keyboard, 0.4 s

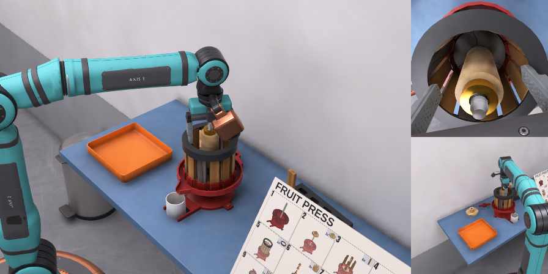R 11 950 1319, 0 100 0, 98 0 19, 101. Camera 1165, 0 59 81, 100 0 0

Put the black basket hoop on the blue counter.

> d1 r56 s4 e1 z3
